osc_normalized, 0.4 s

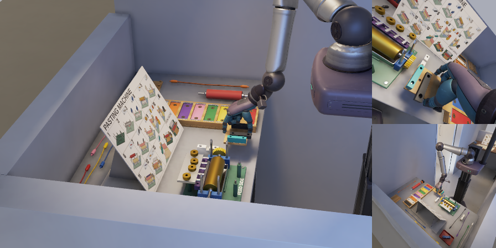R 386 -156 89, 1 0 -100, 100 0 1, 50, tips 15 2 125, 15 91 126, 6 44 66, -10 40 59, -21 39 53. Base. Camera 221 1437 1156, 18 -82 -54, -98 -20 -3

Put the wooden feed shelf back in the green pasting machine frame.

[-0.032, 0.336, 0.323, 0.000, 0.000, 0.000, 0.26, 0.000, 0.000, 0.000, 0.000, 0.000, 0.000, 0.000, 0.000, -0.015, 0.001, 0.004, -0.008, -0.003, 0.007, -0.008, 0.000, 0.000, 0.000]
